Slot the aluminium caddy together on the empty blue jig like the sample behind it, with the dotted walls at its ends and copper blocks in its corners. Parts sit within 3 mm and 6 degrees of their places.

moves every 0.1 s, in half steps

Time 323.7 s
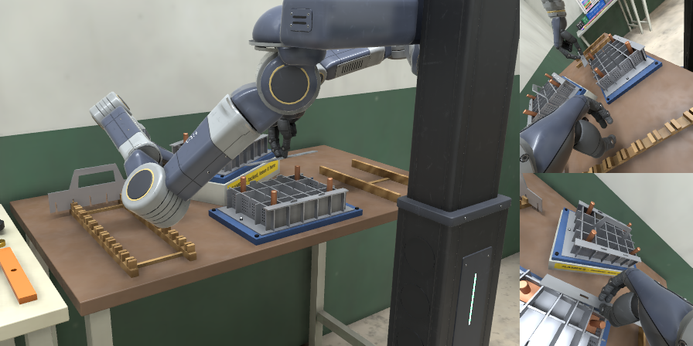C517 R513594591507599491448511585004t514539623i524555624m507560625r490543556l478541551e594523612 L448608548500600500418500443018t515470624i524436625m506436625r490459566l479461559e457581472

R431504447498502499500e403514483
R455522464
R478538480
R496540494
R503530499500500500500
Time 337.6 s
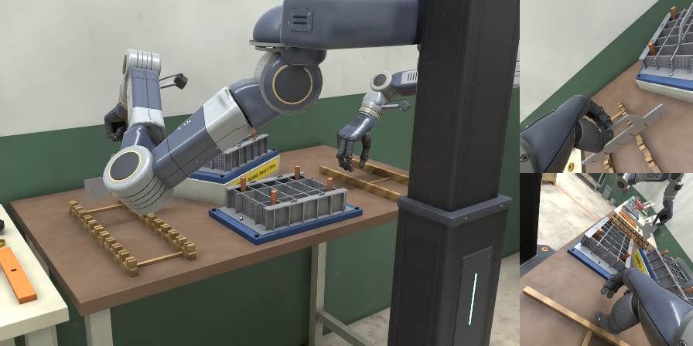C517 R567608612500600500418500443032t515523624i524570625m506571625r490540566l478539560e651541592 L430584554499600500557501418000t515460623i522448624m506449625r490460561l482466562e452573465

L585476442e516514468
L590478447e513512475
L592480452e511510485
L597482465500500500500e504504502
L601484482e484484513
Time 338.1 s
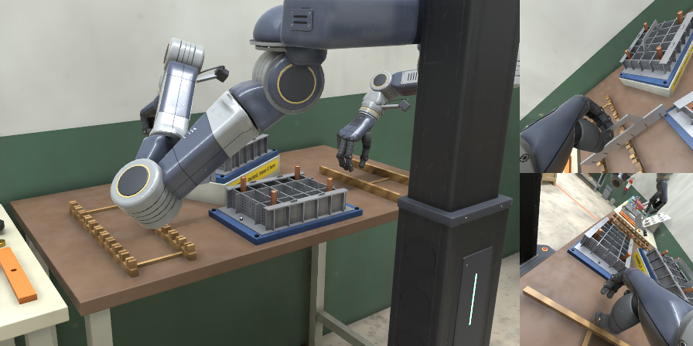C517 R567608612500600500418500443032t515523624i524570625m506571625r490540566l478539560e651541592 L451578541499600500558501418000t515460623i522448624m506449625r490460561l482466562e456576460

L603488502e455450524
L603492517500500500500e439420548
L600496531e435406577
L596498540502502501500e447398606
L594498544e465396629
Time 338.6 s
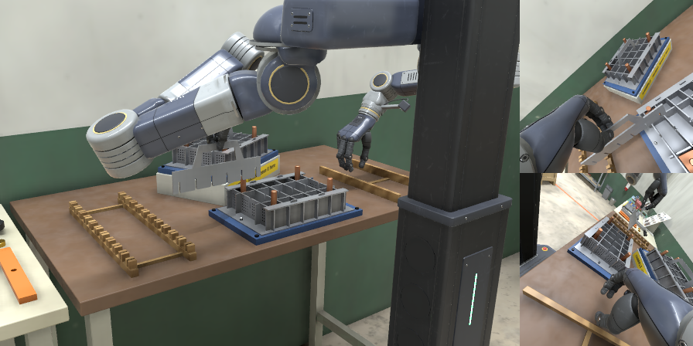C517 R567608612500600500418500443032t515523624i524570625m506571625r490540566l478539560e651541592 L481576546497600501557503418000t515460623i522448624m506449625r490460561l482466562e442555477

L594498544502500501500e491396646
L594498544504498502500e513398649
L594498544e537400644
L594498544e562404632
L592502543502500501500e573408615
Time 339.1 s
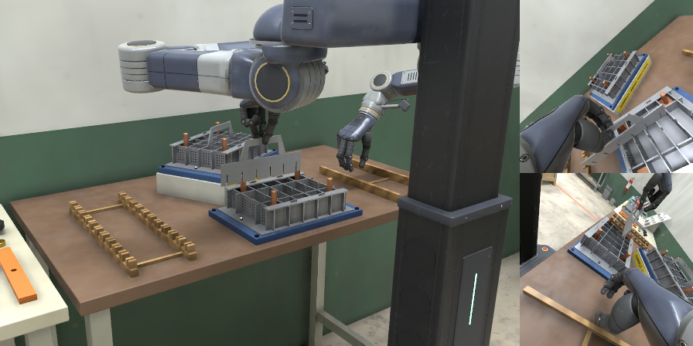C517 R567608612500600500418500443032t515523624i524570625m506571625r490540566l478539560e651541592 L504576558496600503558505418000t515460623i522448624m506449625r490460561l482466562e448527516

L578514537504500502500e570440590
L558526527e558482563
L529532512
L508530501
L500516496
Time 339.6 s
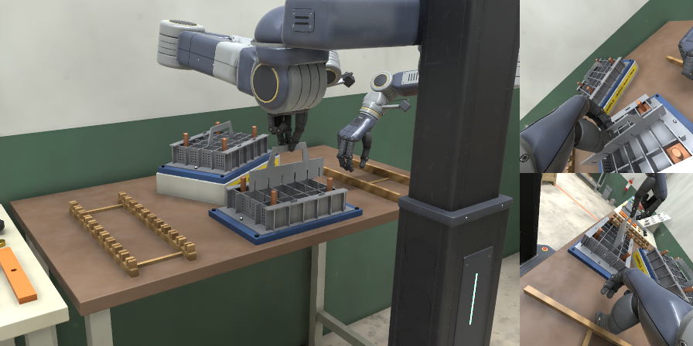C517 R567608612500600500418500443032t515523624i524570625m506571625r490540566l478539560e651541592 L519583566495600504558506419000t515460623i522448624m506449625r490459561l482466562e461522531

L500506496
hold
hold
hold
hold
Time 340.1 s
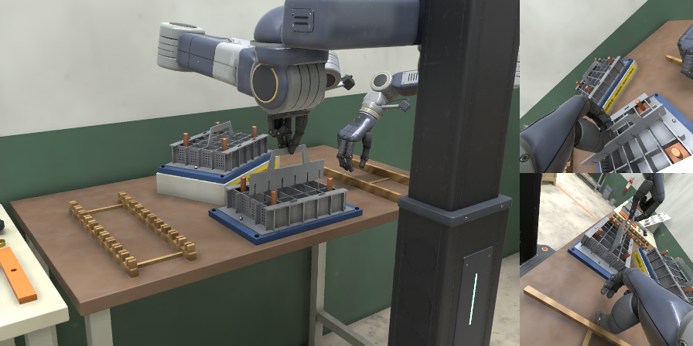C517 R567608612500600500418500443032t515523624i524570625m506571625r490540566l478539560e652542592 L519584566495600504558506418000t515460623i522448624m506449625r490459561l482466562e461522532

hold
hold
hold
L499498497
L497498497
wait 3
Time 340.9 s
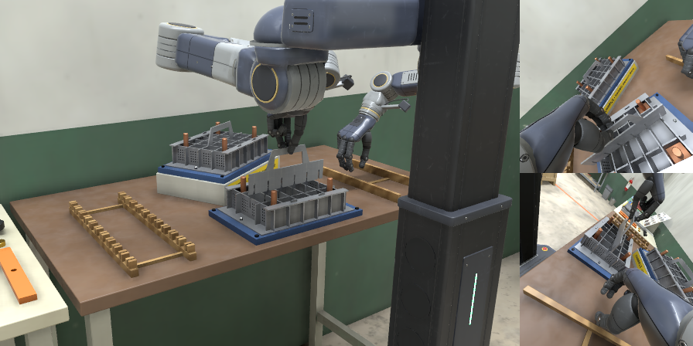C517 R567608612500600500418500443032t515523624i524570625m506571625r490540566l478539560e651542592 L519584566495600504558506418000t515460623i522448624m506449625r490459561l482466562e461522531

L499498497501502498500
L499498497503504499500
L499498497503508499500
L499498497501510498500
L498496499501508498500
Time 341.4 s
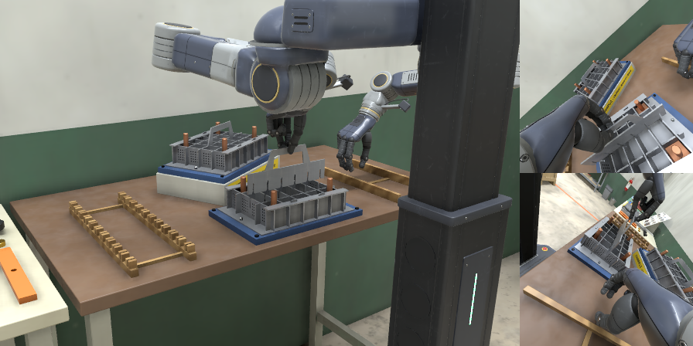C517 R567608612500600500418500443032t515523624i524570625m506571625r490540566l478539560e651542592 L519584566496600506554507416000t515460623i522448624m506449625r490459561l482466562e459522529

L498498499503506499500
hold
hold
hold
hold
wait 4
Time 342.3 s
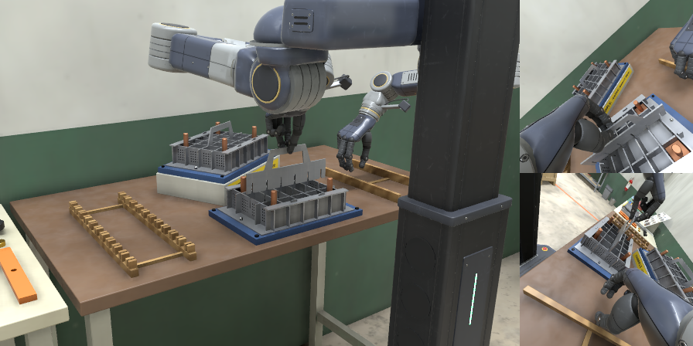C517 R567608612500600500418500443032t515523624i524570625m506571625r490540566l478539560e651542592 L519584566497600507551507414000t515460623i522448624m506449625r490459561l482466562e458522528

L500502496501500498500
L500506496
L499510497
L501510498
L501510498
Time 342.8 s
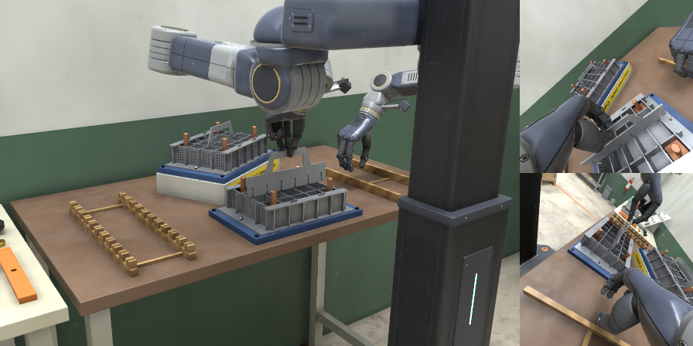C517 R567608612500600500418500443032t515523624i524570625m506571625r490540566l478539560e651542592 L519586566498600507551507414000t515460623i522448624m506449625r490459561l482466562e457524528

L499510497e500500500
L499510497e502498501
L498508495
L498508495
L498510495
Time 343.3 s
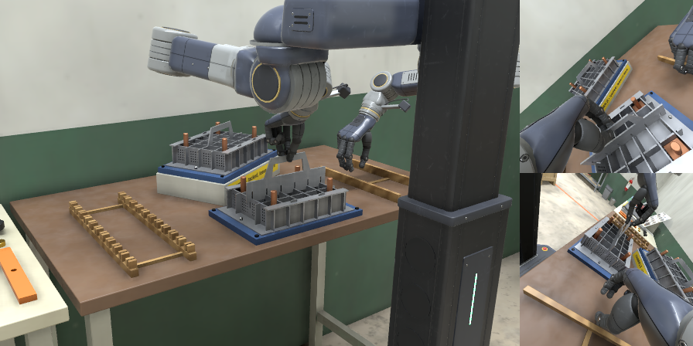C517 R567608612500600500418500443032t515523624i524570625m506571625r490540566l478539560e651541592 L518589566498600507551507414000t515460623i522448624m506449625r490459561l482466562e458525528

L498510495
L496510494
L497508497
L499508497
L499510497
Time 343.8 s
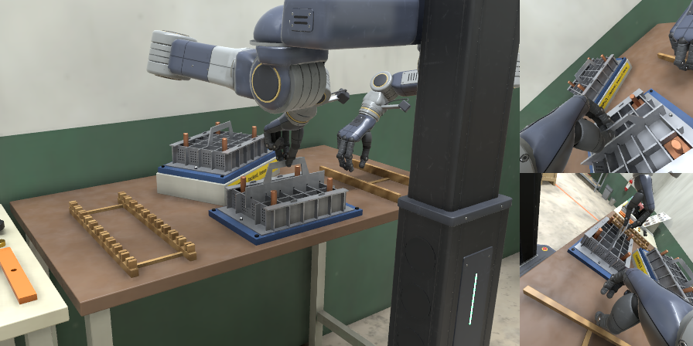C517 R567608612500600500418500443032t515523624i524570625m506571625r490540566l478539560e651541592 L518592566498600507551507414000t515460623i522448624m506449625r490459561l482466562e457526528

L500510496
L499510497
L497510497
L498510495
L500510496
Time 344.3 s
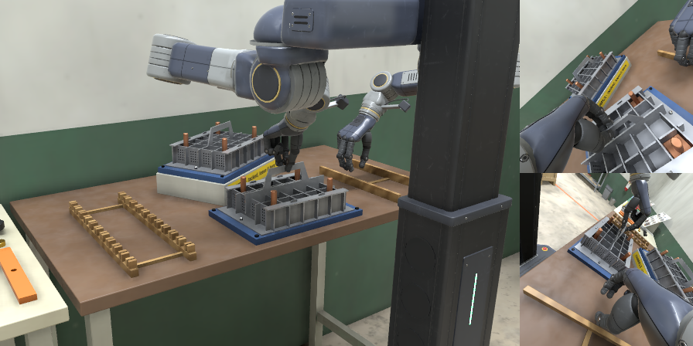C517 R567608612500600500418500443032t515523624i524570625m506571625r490540566l478539560e651541592 L518596566498600507551507414000t515460623i522448624m506449625r490459561l482466562e457528528

L499508497
L499508497
L499510497
L501510498e503498503
L501510498
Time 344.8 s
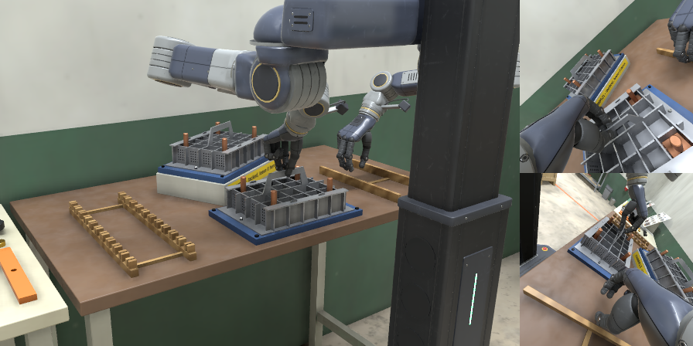C517 R567608612500600500418500443032t515523624i524570625m506571625r490540566l478539560e651541592 L518599566498600507551507414000t515460623i522448624m506449625r490459561l482466562e458530529

L500506496
L500502496
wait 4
L499502497t503480492i499509496m499510495l500500501
Lt499500500i500501500m500501500l500499500
Lt500502500i500499500m500499500l501500500
